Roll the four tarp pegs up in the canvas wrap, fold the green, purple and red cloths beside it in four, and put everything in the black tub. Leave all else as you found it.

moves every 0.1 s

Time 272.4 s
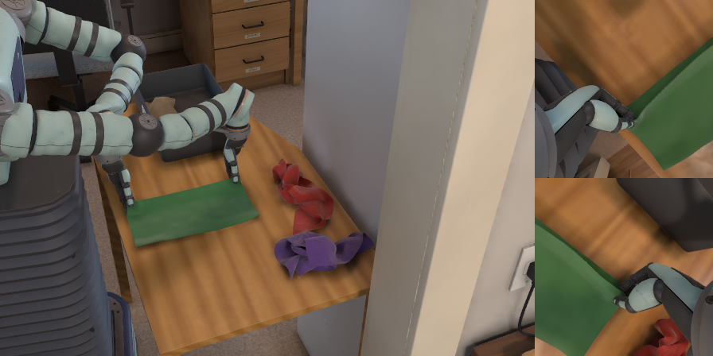C539 R484763576514573433479568570000t513534604i517546605m503544605e438701536 L423763553540558429525418448000t511466605i518458605m504459605e413710642

R498496500t500489501i501509501m500512500 L499496501t502505500i499491500m500490500
R498496501501500500500t500493501i501505501m500506500 L499496501t502502500i499495500m500495500
R497496501t500492500i500507500m500508500 L498496502t502507499i500491498m500491499e498501503
R497495501501500501500t500498500i500502500m500502500 L498496503t500502500i500497500m500498500
R496494504503500501500t500493500i500507500m500507500 L497495504501500500500t500506500i500494500m500495500
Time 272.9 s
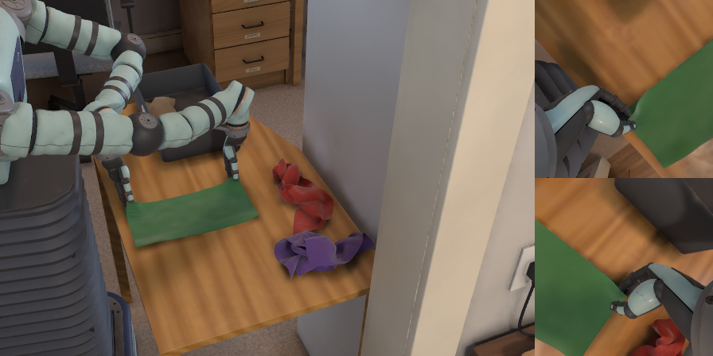C539 R483762577514574435479567571017t513524604i518554605m503554605e438700536 L422761555540558429525418448009t513471605i517449605m504449605e413710643

R495493507504500501500t500497500i500503500m500502500 L497494507502500501500t500504500i500497501
R494492508504500501500t500494500i500506500m500506500 L497494509502500501500t500509500i500492500m500492500
R494491509504500501500t500498500i500502500m500502500 L496493511502500501500t500502500i500499500m500498500
R494490508505500501500t500496500i500503500m500504500 L496492512502500501500t500506500i500495500m500495500
R494489505505500501500i500502500 L497491512502499501500t500502500i500498500m500498500
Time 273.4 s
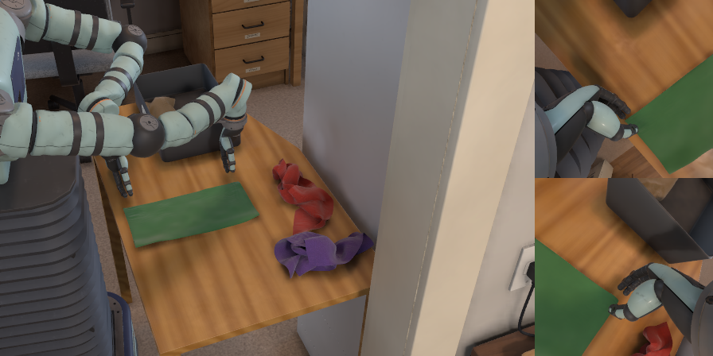C539 R481758582512580441477560577029t513519604i518560605m503561605e439700534 L421758561539561431526421445023t513479605i517443605m504443605e414706647

R495488501507502502500t500497500i500502500 L497489511501495502500t500506500i500494500m500494500
R496486497509504502500t500497500i500502500m500502500 L498486510499490503500t500502500i500499500m500499500
R496484495509504502500 L500483509498487503500t500505500i500496500m500496500
R496483494509504502500t500498500i500502500m500502500 L501481509498487503500t500502500i500498500m500498500
R495482493509505502500 L502479510498487503500t500503500i500496500m500496500
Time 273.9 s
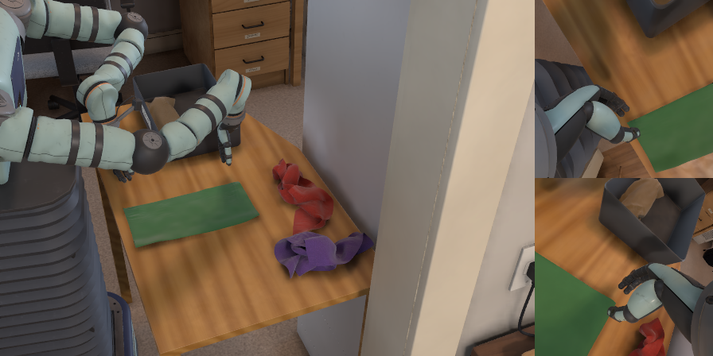C539 R479751581506589454481546587035t512515604i518563605m503563605e442702523 L421750567549562438541421454033t513483605i518438605m504438605e414700651

R496481493509505502500t500498500i500502500m500502500 L502478510498488503500i500498500m500498500e501486509
R496482493510505503500 L503477510498488504500t500503500i500498500m500498500e500485509
R495483493510505503500t500498500i500502500 L504477510498487504500e500483509
R495485492509504502500m500501500 L503479510498487503500t500502500i500498500m500498500
R495488491508504502500m500501500 L502481510498487503500t500502500i500498500m500498500
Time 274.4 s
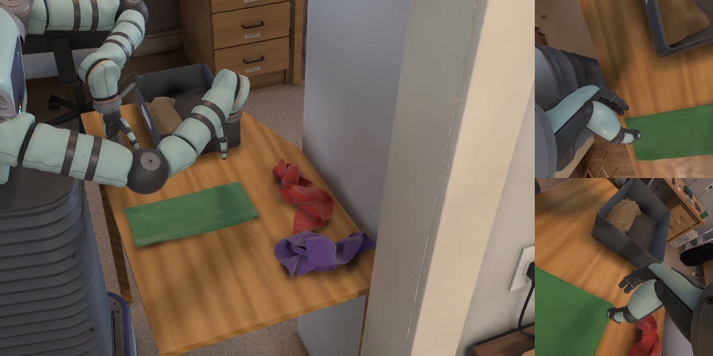C539 R477743578499596471487529595040t512513604i518566605m503565605e443704510 L423738573559563449556423469039t512486605i518435605m503435605e415690656

R495489490507507501500 L502482510497486503500
R495491489504509499500t500498500i500501500m500502500 L502483510497484504500t500502500i500498500m500499500
R494492487503509499500 L502483510496483504500i500499500m500499500
R494492485503509499500i500502500 L501484510496483503500i500499500m500499500
R494492482503510499500 L501484510496483503500i500499500m500499500
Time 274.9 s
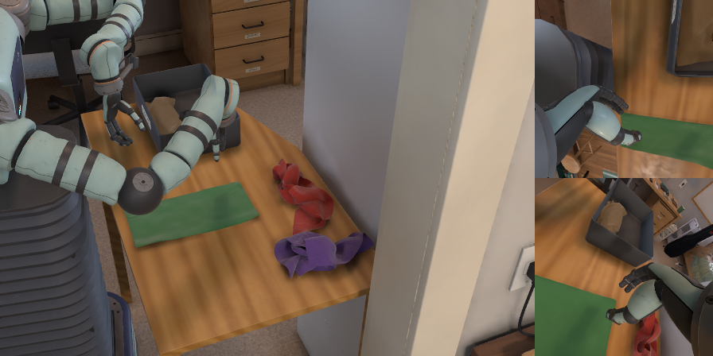C539 R474739571497598479504521598043t512511604i518567605m503567605e442706497 L425730579568564464567426493043t512488605i518433605m503433605e413682662

R494492480503510499500t501499500m500501500 L502484509496483504500t500502500i500498500m500498500
R494492479503509499500 L501485509496483504500
R494493478503509499500t500498500i500502500m500502500 L502485510496483504500
R494494478503510499500 L502485510496483504500i500499500m500499500
R493495477503510499500t500498500 L502486510496484504500t500502500i500499500m500499500
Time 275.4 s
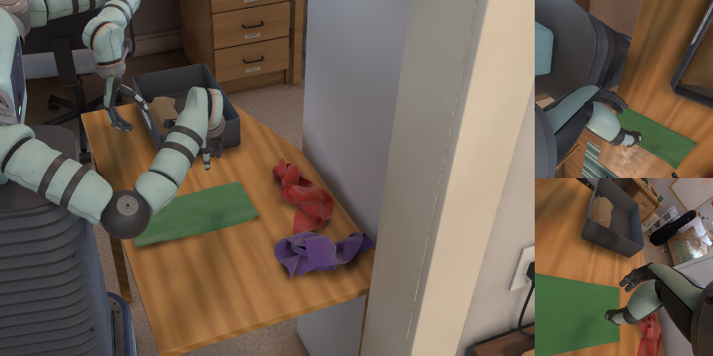C539 R471736559496599486523515596047t513510604i518569605m503569605e438707482 L427722585572567482570432522046t512490605i518431605m503431605e410675667

R493495477503509499500 L502487510496484504500i500499500m500499500
R494495477502509499500t500498500i500501500m500501500 L502488510496483504500i500498500m500498500e493493508
R494497477502509499500t500499500 L502489510497483503500e494494507
R494498478503509499500t500499500i500501500m500502500 L502489510496483503500i500499500m500499500
R494498479502509499500e484504480 L502490509495483503500
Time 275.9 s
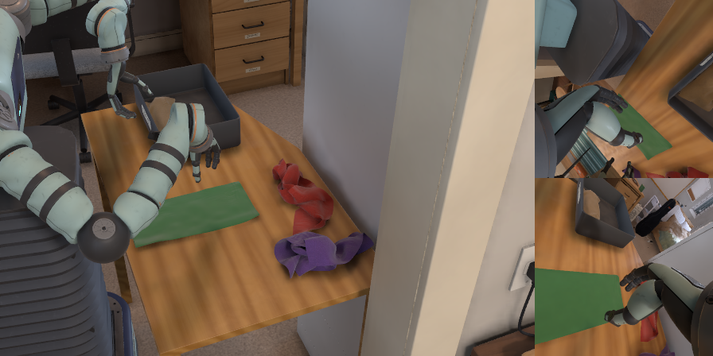C539 R469734548496600492538509592049t513508604i518570605m503570605e430708467 L428717591570571498564438546050t512491605i518429605m503429605e406670672

R493499479501509499500t500499500i500501500 L501491509495484503500
R493499479501509499500 L501491510495484503500
R493499478501509499500t500499500i500501500 L502491510494484502500
R493499478501509499500 L503491510494484502500
R494499478501508499500t500499500i500501500m500501500 L502492510495484502500
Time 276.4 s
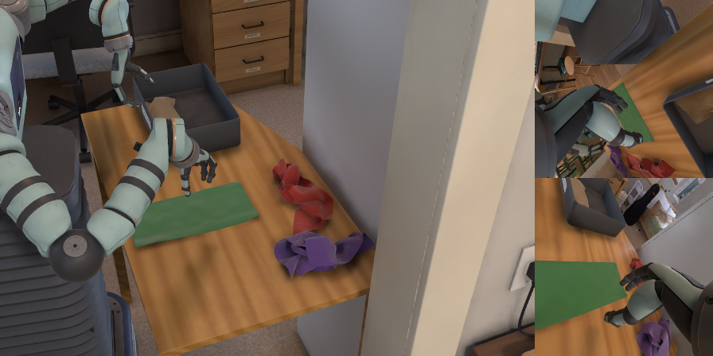C539 R465734535498600495555505583051t512507604i518571605m503571605e421707456 L430712597564576512547449572050t512492605i518429605m503429605e400666677

R494499478501508499500 L502492509495485502500
R494500478501509499500t500499500i499501500 L502492509495485503500
R493501477501509499500 L502492510494484503500
R493501477501509499500t500499500i500501500m501501500e479498484 L502493510494484502500
R493501477501509499500i500501500e479498485 L502493509495484502500
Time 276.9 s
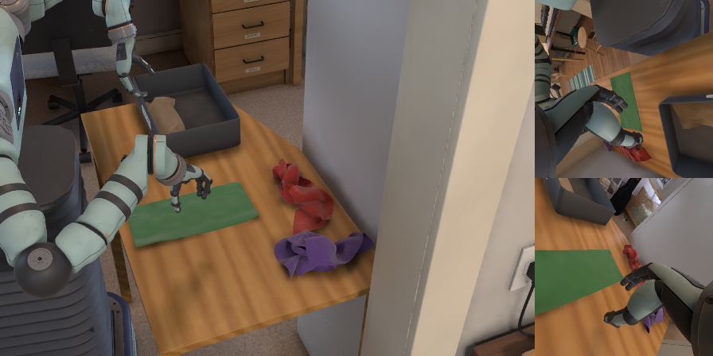C539 R462735522499600498568502573053t512506604i518572605m503572605e410705446 L431709603555581522525459588050t512492605i518429605m503429605e394664681

R493501476501508499500t500499500i500501500m500501500e478496485 L502493509495484502500
R493502477501508499500t500499500i500501500 L502494509494485502500
R494502478501508499500 L502495509494485503500
R495501486500505500500 L502496510495484503500
L502496509495485502500
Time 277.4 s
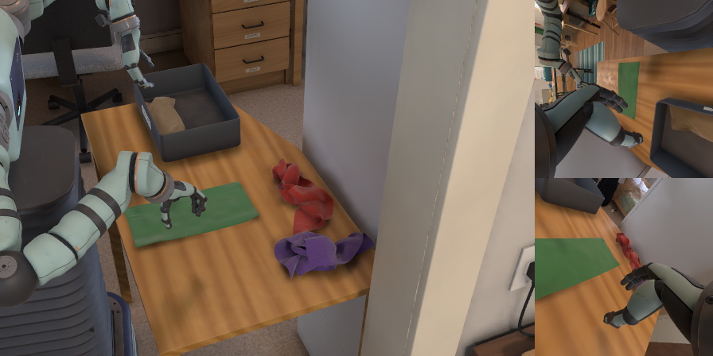C539 R460737512500600500577500564055t512506604i518573605m503573605e399702438 L432707608543586528499469595050t512492605i518429605m503429605e389662684

L501497505497491501500
hold
hold
hold
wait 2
R500499501 L499499501
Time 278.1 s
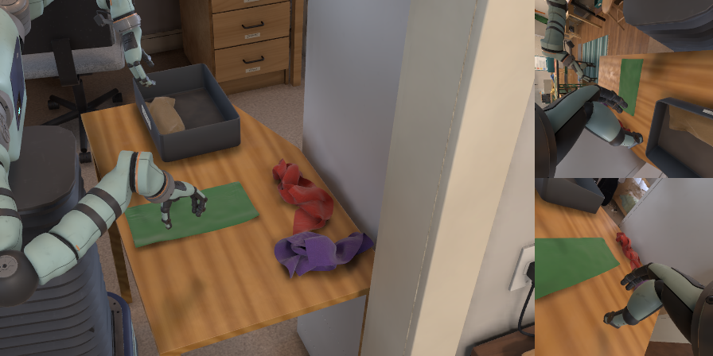C539 R460737512500600500577500564055t512506604i518573605m503573605e399702438 L433707608541586529495471595050t512492605i518429605m503429605e388661685

L499499502
hold
hold
hold
R492508514500503500500 L500497504497494501500
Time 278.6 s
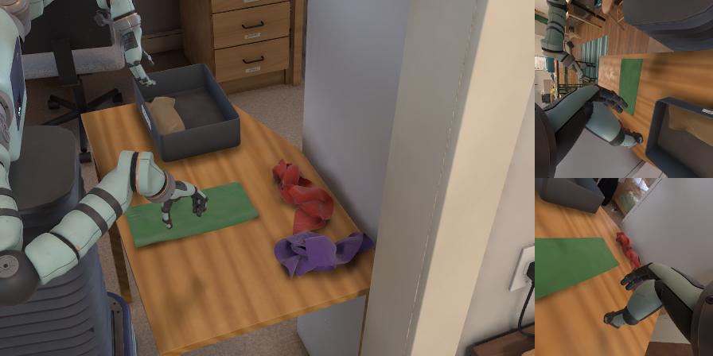C539 R460737513500600500577500563055t512506604i518573605m503573605e399702438 L433707609541587529494471596050t512492605i518429605m503429605e388661685

R485517527500505500500 L501496507494488503500
R483518531500506500500 L502497510493486504500
R483517530500506500500e506532521 L502497510492486504500
R483517527500506499500 L502496509492486503500
R483516524500506499500i500499500 L502496509493486503500
